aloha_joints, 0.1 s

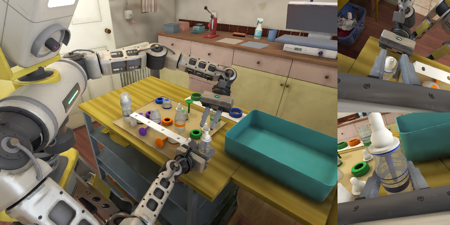R joints 34 16 -68 88 -26 -21 -115, 511 103 53, 71 68 -19, 69 -73 0, 50. L joints 92 21 -116 43 -20 94 -112, 508 105 165, -46 -65 -61, -81 59 0, 28. Torso joints 402. Base. Camera 337 -503 603, 4 85 -53, 100 -6 -2
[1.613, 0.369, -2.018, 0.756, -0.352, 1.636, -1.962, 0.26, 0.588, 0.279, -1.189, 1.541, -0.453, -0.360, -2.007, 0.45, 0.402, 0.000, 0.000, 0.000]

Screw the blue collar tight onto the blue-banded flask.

[1.737, 0.499, -2.074, 0.960, -0.354, 1.548, -1.891, 0.30, 0.590, 0.278, -1.192, 1.537, -0.451, -0.362, -2.008, 0.37, 0.402, 0.000, 0.000, 0.000]
